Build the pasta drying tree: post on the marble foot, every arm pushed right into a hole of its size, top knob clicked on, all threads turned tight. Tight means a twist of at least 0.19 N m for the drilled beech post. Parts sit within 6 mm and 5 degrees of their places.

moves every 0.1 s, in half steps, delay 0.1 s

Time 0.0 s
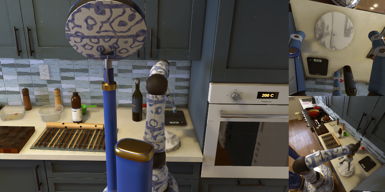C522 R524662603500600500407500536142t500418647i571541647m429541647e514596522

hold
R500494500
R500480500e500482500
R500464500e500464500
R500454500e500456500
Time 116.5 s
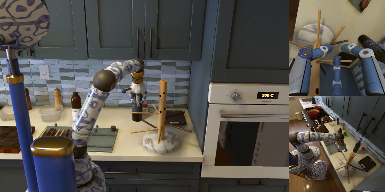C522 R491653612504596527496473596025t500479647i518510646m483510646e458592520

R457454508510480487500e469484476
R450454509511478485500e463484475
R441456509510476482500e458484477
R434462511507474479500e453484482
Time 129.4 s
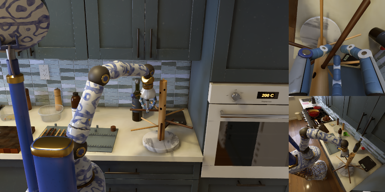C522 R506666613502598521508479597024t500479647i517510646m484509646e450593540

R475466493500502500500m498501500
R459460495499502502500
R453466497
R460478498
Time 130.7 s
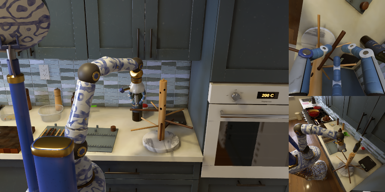C522 R485659611501598520499480598026t500479647i518510647m482510646e436587530

R375526496493450497500
R376530494493444495500
R378534495492442494500
R380536496492440494500
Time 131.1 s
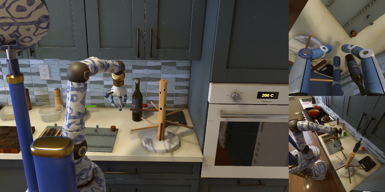C522 R459665609498599516462485591026t500479647i518510647m482510646e428585525

R380542496491436496500
R381546494491434496500
R382548496493436497500
R383552497493438495500
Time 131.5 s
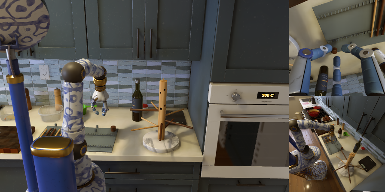C522 R432674608497600508424492564026t500479647i518511647m482510646e425585526

R386556496493440495500
R389558495493444497500
R389560495494450498500
R389562495496458498500
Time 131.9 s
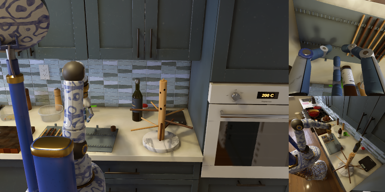C522 R408686607499600502404498526026t500479647i518510647m482510646e424587535

R393564495496468498500
R405564498498478499500e488526569
R435564498
R468560499502498501500
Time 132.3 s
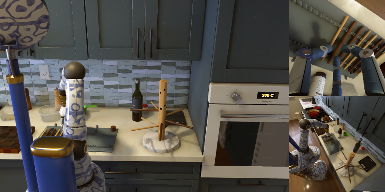C522 R385702605501600499400501504026t500479647i518511647m482510646e421592549

R489538500
R497514501
hold
hold
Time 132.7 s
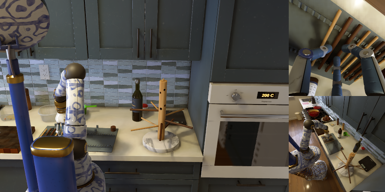C522 R384707605500600500400500505026t500479647i518511647m482510646e420594552

hold
R503520519
R505540535
R505542533
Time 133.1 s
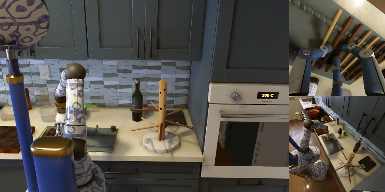C522 R384710608500600500400500505026t500479647i518511647m482510646e420597557

R503530519
R499516506
R499508502t500503500i498498500m502499500
Rt500505500i496498500m504498500
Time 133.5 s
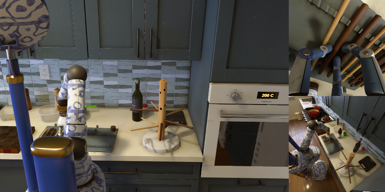C522 R384716611500600500400500505025t500479647i518510646m482510646e420599561

Rt500505500i496498500
Rt500505500i496498500m504498500
Rt500500499i496497500m504498500
Rt500500499i495497500m499500500
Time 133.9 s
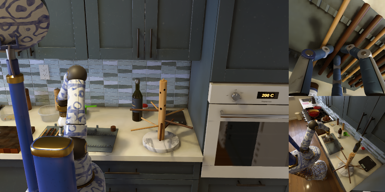C522 R384716611500600500400500505017t500483647i514509647m486509647e420599561

Ri495497499m499500500
Rt500505498i497498498m503498498
Rt500509497i495496496m508495496
Ri496496497
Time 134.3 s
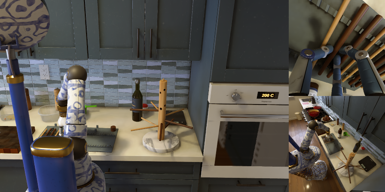C522 R384716611500600500400500505014t500483647i510507646m487508646e420599561

Ri497495497m504496498
R500494500t500506498i497495498
R500484500
R500470500
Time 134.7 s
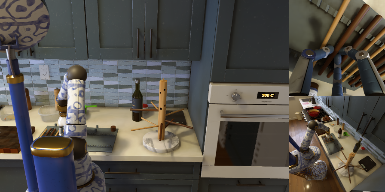C522 R384715611500600500400500505011t500484647i509507645m491507645e420599560

R503454499
R511434494498502499500
R529418489498506499500
R561424476499508497500
